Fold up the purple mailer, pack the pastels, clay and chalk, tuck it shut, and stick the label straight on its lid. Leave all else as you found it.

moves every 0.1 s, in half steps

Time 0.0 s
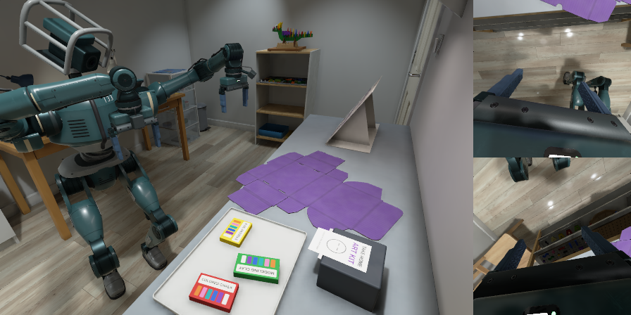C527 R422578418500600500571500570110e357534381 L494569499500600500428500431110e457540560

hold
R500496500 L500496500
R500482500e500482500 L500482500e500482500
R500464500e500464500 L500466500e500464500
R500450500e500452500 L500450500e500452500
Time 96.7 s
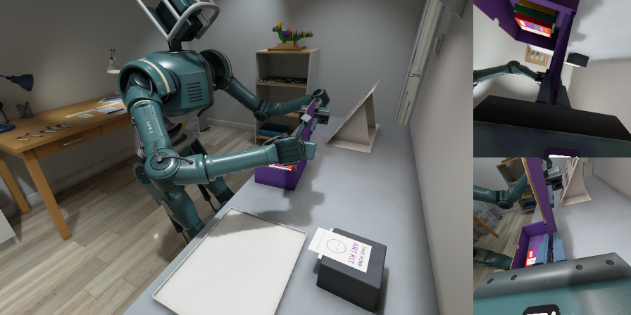C527 R548583433539534586591498459006e454572377 L560581459460534415590498457009e529589549

R460504524475502448500 L462506512475496448500
R462508523475500448500 L462508512475496448500
R464512522475500448500 L464514512472496447500
R465516524474500446500e440512494 L465516511472496447500
R465520524474500446500e442514497 L467520510472496447500
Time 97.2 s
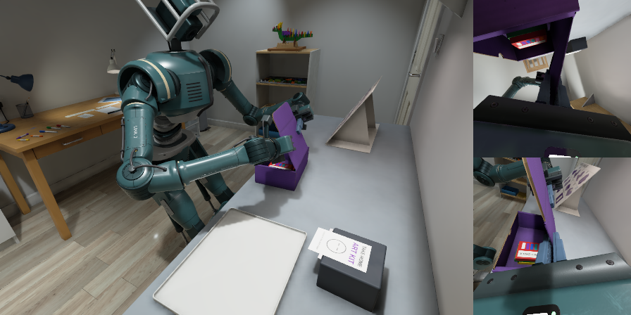C527 R539585437555530578578449465006e438576374 L551585463475530408577448463009e516598560

R467524523475500448500e445522505 L469524509472496447500
R470528522475500448500e447532514 L471528508470496448500
R474528520476500451520 L476528506473496453500
R483518516484500468500 L486518502480496469500
hold
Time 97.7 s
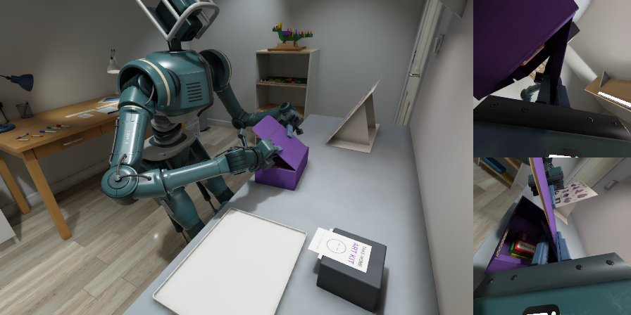C527 R532591441565521573553418477020e425582377 L545591466486519403552418476009e501605566

R501500502
L499498498
hold
R498500495502500499504
R482500464
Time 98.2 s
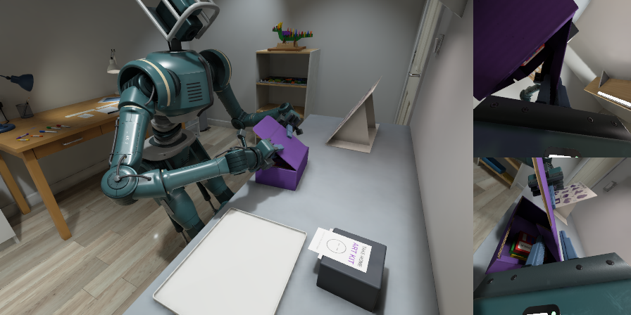C527 R532591440565521573553418477030e425582377 L545591465486519403552418476009e500606566

R466502432500500500470
R461498427490498498500
R464492448479496498500
R473482479462490497500
R479474503446486497500
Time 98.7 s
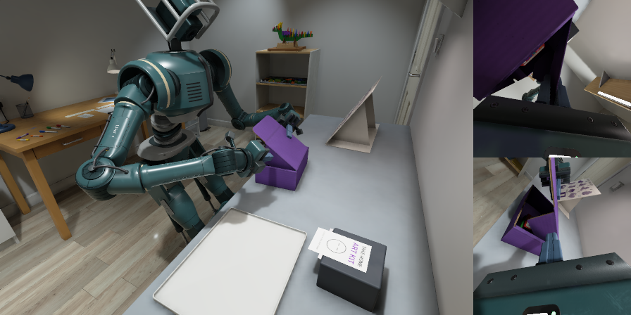C527 R524589427562534571552414496000e416574372 L545591465486520403552418476009e500606566

R483470512437484497500
R483470512436486498500
R483470512436486498500
R483470510436486498500
R484468509436486498500
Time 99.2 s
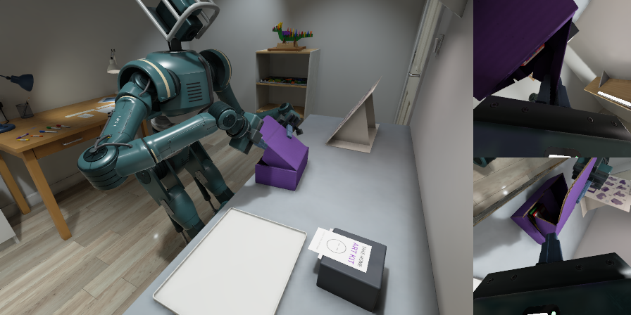C527 R519581430555568548547427550000e424562367 L545591465486519403552418476009e500606566

R486466508436486498500
R488466507436486498500
R485464506436484500500
R486464508438484499500
R490468517443486499500
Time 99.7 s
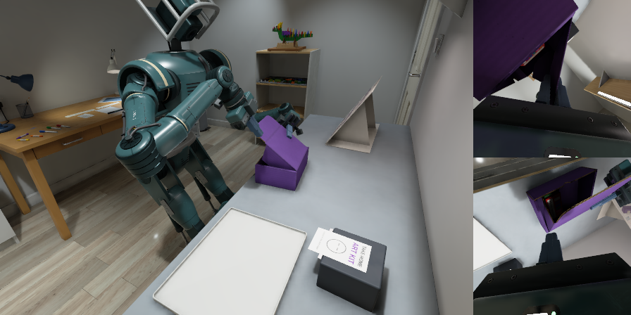C527 R516572433553584511536466587000e446556368 L545591465486519403552418476009e500606566

R503478542456490500500
R519490573471494500500e621464551
R531502600e620444563
R538508616e614448581
R543512621e606460596
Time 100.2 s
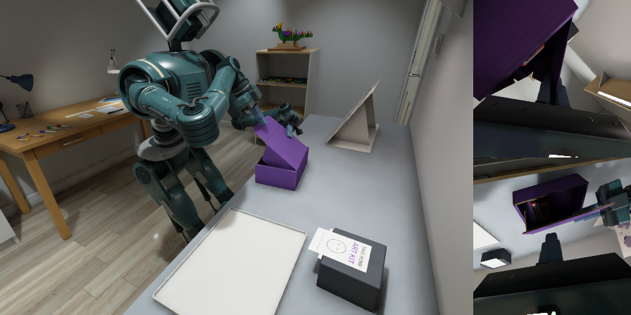C527 R522571455553585498533482593000e476545382 L545590465486519403552418476009e500606566

R539516618e588464596
R515530588e557484569 Le498506501
R491542554e528510538
R481556526e509532520
R481562513
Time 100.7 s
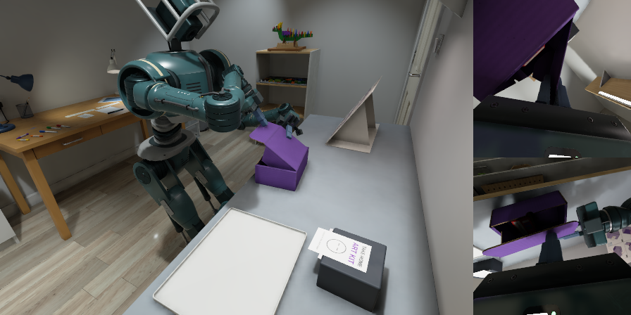C527 R524580472554584497533482593000e490543398 L545591465486520403551418476009e500606566

R495568502
R508570494 L504496498497498503500
R527562486
R538550481 L502494499496498502500
R527540486 L496498502491500495500
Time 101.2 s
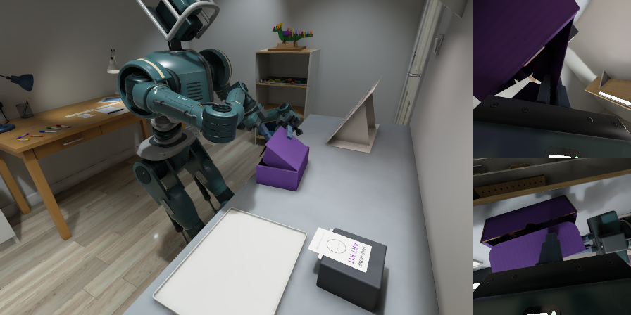C527 R529594469554584498532481593000e487550396 L545591465487520403551417476009e500605566

R510532493 L491506504487502486500
R499526498 L489510505486502482500
R499520498 L488516503487502480500
R497516499 L488516503487502481500
R494514501500500500500 L488516503488502483500
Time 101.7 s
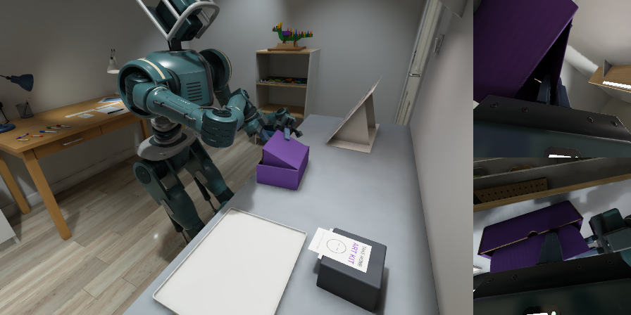C527 R528599470553585498532481593000e486553396 L544594466490513401535408485009e494607566

R491512504 L490516502488502483500
R489510505 L490516502491502484500
L492510501493502490500
R497504499 L496506502
hold
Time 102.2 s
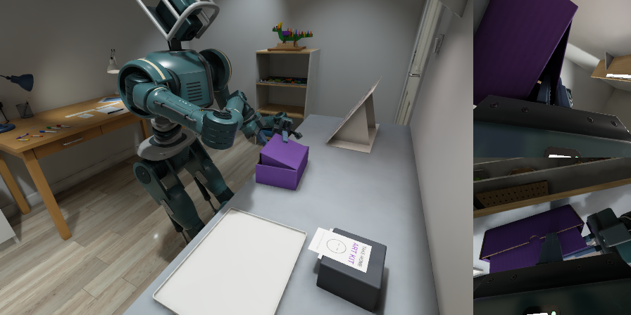C527 R526601470553585498532481593000e486554397 L543596466490509401526404488009e490609566

hold
R491476504 L498500501
R485450506
R494432501
R511432486501500502500
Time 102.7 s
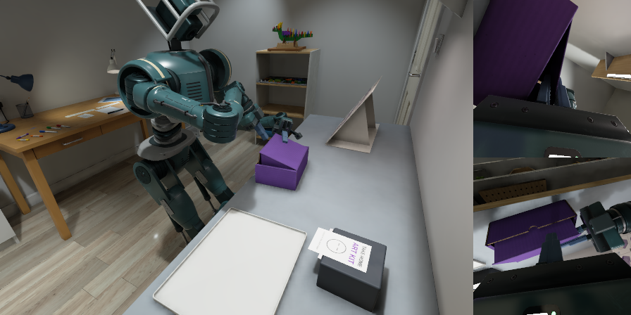C527 R525591471553585498532481593000e488550397 L542597467490509401526404488009e490609566

R530462458503498507500e478482464
R540502437505496511500
R536528438505496511500
R524532455503498507500 L500498500498500501511
R510522478 L507492501497498499500
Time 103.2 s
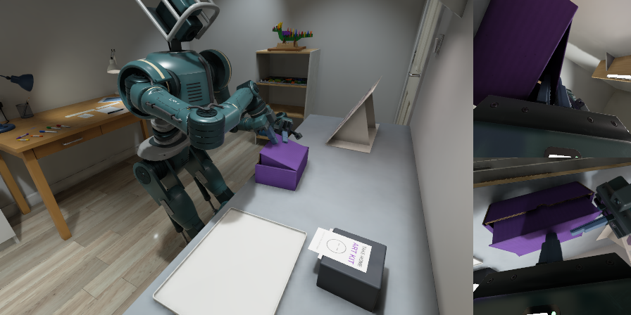C527 R533592458547588503531481593000e480549387 L542597467490510401527404487009e490609566

R503508492501500502500 L516486506499496498500
L531484541
L544488579
L552492602
R497506499 L545492598
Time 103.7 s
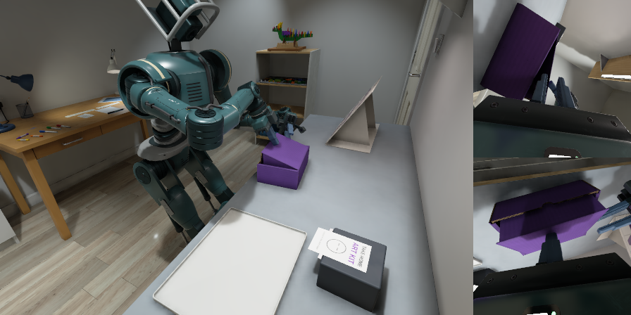C527 R533593458546588503531480593000e479549386 L551595482491510401526404488020e492606573

R492518501 L534468572502500499500
R489532505 L521446543505502496480
R489538505 L510452507518508486500
R491536504 L505476482534512474500
R493534503 L500496465546516465500
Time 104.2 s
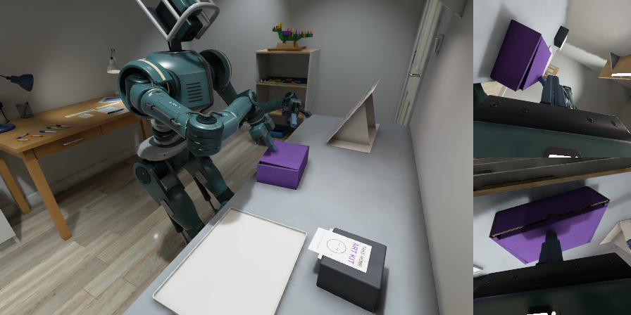C527 R531600459546589503532481593000e478553387 L555586487488528405512405470000e502599580

R495532502 L499506459548518459500
R498518501 L501510458549518458500
R498502496502500499510 L502510460551518458500
R488472479508506494500 L505508461552518460500
R479438452519512487522 L505506461550518460500
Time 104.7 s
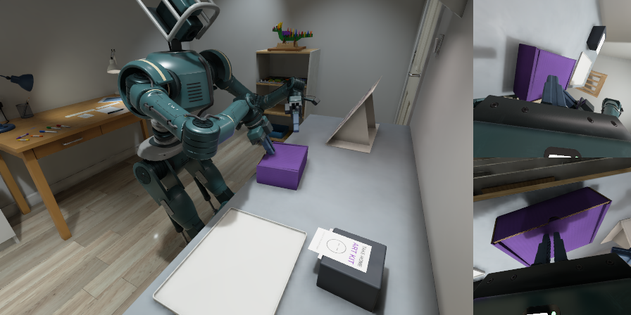C527 R529599456549587505533476591013e476555385 L556588476493571430473431433000e523587573

R484430424527516482500 L504504459549518459500
R493448405530518478500 L504504463547518462500
R503470387533520477500 L503502477531512476500
R509480376534520474500 L501500493513504490500
R513484370534520474500 L500500500
